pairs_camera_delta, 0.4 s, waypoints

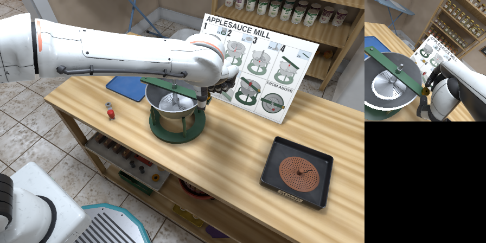R 78 -76 746, 5 59 81, 36 -77 53, 15, tips 24 40 154, 24 93 157, 9 61 105, -14 57 93, -30 55 84. Base. Camera 729, -3 -61 -79

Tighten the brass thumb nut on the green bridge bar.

position x=+0 y=-1 z=+2 rotation rx=-1.2 ry=-23.4 rz=-29.0 grip=+1 thumb thumb_x=+0 thumb_y=+0 thumb_z=+0 index index_x=+0 index_y=+0 index_z=+0 middle middle_x=+0 middle_y=+0 middle_z=+0 ring ring_x=+0 ring_y=+0 ring_z=-1 little little_x=+1 little_y=+0 little_z=-1 | base forward=+0 left=+0 turn_left=+0.0
